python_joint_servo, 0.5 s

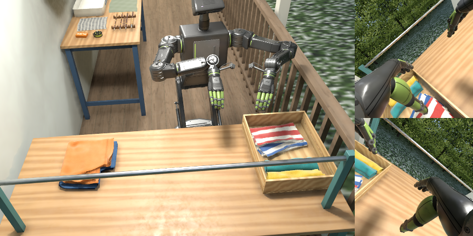R joints 92 22 -81 108 38 -96 87, 545 -30 1059, 32 0 -95, 94 -12 32, 96, tips 15 -12 123, 21 105 124, 4 106 125, -12 107 122, -28 104 102. L joints 89 52 -77 98 74 -48 24, 598 166 1060, 26 -20 -94, -83 45 -33, 96, tips 15 12 123, 21 -106 124, 4 -106 126, -12 -107 121, -28 -104 102. Torso joints 392. Base. Camera 1810 -432 2119, -74 10 -66, 16 99 -3
right.servo_j([1.607, 0.389, -1.413, 1.889, 0.672, -1.673, 1.511])
right.gripper.move(0.096)
right.move_thumb(0.015, -0.012, 0.123)
right.move_index(0.021, 0.105, 0.124)
right.move_middle(0.004, 0.106, 0.125)
right.move_ring(-0.012, 0.107, 0.122)
right.move_little(-0.028, 0.104, 0.102)
left.servo_j([1.551, 0.907, -1.349, 1.713, 1.290, -0.831, 0.411])
left.gripper.move(0.096)
left.move_thumb(0.015, 0.012, 0.123)
left.move_index(0.021, -0.106, 0.124)
left.move_middle(0.004, -0.106, 0.126)
left.move_ring(-0.012, -0.107, 0.121)
left.move_little(-0.028, -0.104, 0.102)
torso.move(0.392)
base.move(0.000, 0.000, 0.000)

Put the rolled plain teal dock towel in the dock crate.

finish()
